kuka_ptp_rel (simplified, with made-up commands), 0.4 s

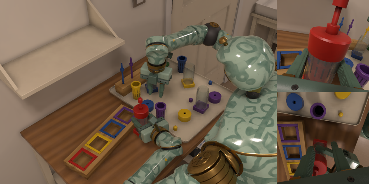R joints 109 18 -81 98 -125 124 113, 460 -33 220, 1 1 -100, -96 -26 -1, 34. L joints 58 37 -86 134 -4 -88 -73, 482 42 130, 93 -35 -14, -35 -94 1, 54. Torso joints 265. Base. Camera -66 707 1017, 48 -58 -66, -79 -61 -4

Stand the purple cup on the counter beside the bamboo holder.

R: PTP_REL {A1 -2.26, A2 16.58, A3 0.18, A4 17.11, A5 1.51, A6 -1.72, A7 -5.41}
R: GRIP(75.4)
L: PTP_REL {A1 -0.37, A2 16.78, A3 0.94, A4 5.99, A5 -2.67, A6 5.22, A7 4.83}
L: GRIP(43.7)
